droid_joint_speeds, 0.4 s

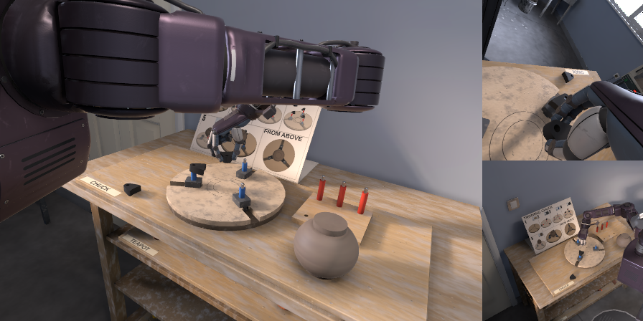R joints 83 52 -94 91 121 -68 -78, 464 -161 962, 2 -1 -100, -28 96 -2, 21, tips 12 19 104, 20 50 105, 5 55 105, -9 35 47, -18 35 43. Torso joints 704. Base. Camera -180 -327 1239, 90 18 -40, 21 -98 5

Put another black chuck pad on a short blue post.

[0.29, 0.28, -0.41, 0.29, 0.17, -0.33, -0.78, 0.92, 0.000, 0.000, 0.000, 0.000, 0.000, 0.000, 0.000, 0.000, 0.000, 0.000, 0.000, 0.000, 0.000, 0.000, 0.000, 0.000, 0.000, 0.000, 0.000]
